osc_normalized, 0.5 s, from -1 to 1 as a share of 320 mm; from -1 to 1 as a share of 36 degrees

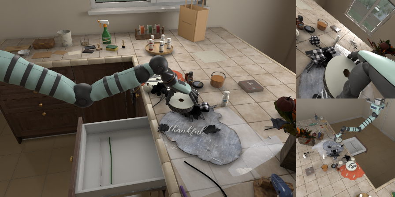R 128 718 1093, 0 0 -100, 20 98 0, 96, tips 15 -14 120, 27 116 118, 5 115 121, -17 111 119, -40 103 103. Base. Camera 792 292 1672, -75 30 -59, 37 93 0

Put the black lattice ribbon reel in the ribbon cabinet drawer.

[0.000, 0.000, 0.000, 0.000, 0.000, 0.000, -1.00, 0.000, 0.000, 0.000, 0.000, 0.000, 0.000, 0.000, 0.000, 0.000, 0.000, 0.000, 0.000, 0.000, 0.000, 0.000, 0.093, -0.330, 0.003]
